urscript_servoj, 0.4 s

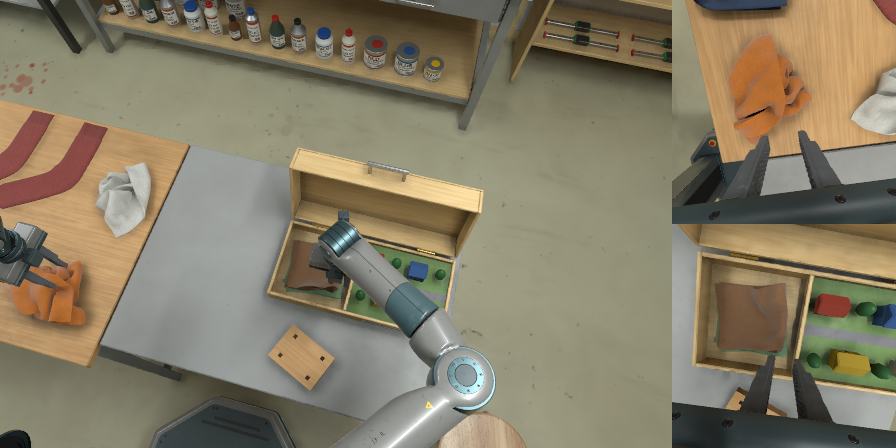R joints 88 46 -95 103 -93 84 -123, 605 -262 126, 0 0 -100, 0 -100 0, 27. L joints 91 77 -95 128 -93 86 -39, 438 413 156, 0 0 -100, 100 0 0, 44. Torso joints 725. Base. Camera 268 -339 1265, 39 10 -92, 25 -97 0
servoj([1.5276, 0.8033, -1.6538, 1.7910, -1.6296, 1.4625, -2.1506]) # right
rq_move(201) # right
servoj([1.5838, 1.3507, -1.6612, 2.2320, -1.6227, 1.5083, -0.6865]) # left
rq_move(168) # left
set_torso([0.725])
set_base([0.000, 0.000, 0.0000])

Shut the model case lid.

servoj([1.5572, 0.8108, -1.6432, 1.7939, -1.6012, 1.4895, -2.1581]) # right
servoj([1.5827, 1.3505, -1.6620, 2.2317, -1.6238, 1.5071, -0.6866]) # left
set_base([0.000, 0.000, 0.0003])
